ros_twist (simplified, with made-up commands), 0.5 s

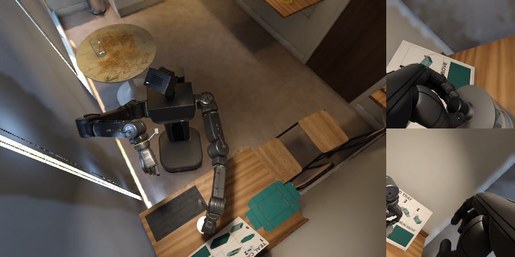R 501 -82 1363, 41 13 -90, 86 27 43, 15, tips 14 20 90, 14 59 92, 5 37 62, -8 34 55, -18 33 50. L 745 106 1038, 0 0 -100, -89 45 0, 18, tips 13 -23 104, 20 -54 105, 5 -53 105, -8 -34 50, -18 -33 45. Base. Camera 714 48 2205, -42 5 -91, 13 99 0

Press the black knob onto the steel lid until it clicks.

right_twist: {linear: {x: 0.000, y: 0.000, z: 0.000}, angular: {x: 0.00, y: 0.00, z: 0.00}}
right_gripper: {position: 0.015}
right_thumb: {thumb_x: 0.000, thumb_y: 0.000, thumb_z: 0.000}
right_index: {index_x: 0.000, index_y: 0.000, index_z: 0.000}
right_middle: {middle_x: 0.000, middle_y: 0.000, middle_z: 0.000}
right_ring: {ring_x: 0.000, ring_y: 0.000, ring_z: 0.000}
right_little: {little_x: 0.000, little_y: 0.000, little_z: 0.000}
left_twist: {linear: {x: 0.001, y: -0.001, z: 0.007}, angular: {x: 0.00, y: 0.00, z: 0.00}}
left_gripper: {position: 0.003}
left_thumb: {thumb_x: 0.000, thumb_y: -0.004, thumb_z: -0.002}
left_index: {index_x: 0.000, index_y: 0.000, index_z: 0.000}
left_middle: {middle_x: -0.001, middle_y: 0.003, middle_z: -0.001}
left_ring: {ring_x: 0.000, ring_y: -0.002, ring_z: -0.004}
left_little: {little_x: -0.001, little_y: -0.004, little_z: -0.002}
cmd_vel: {linear: {x: 0.000, y: 0.000}, angular: {z: 0.000}}
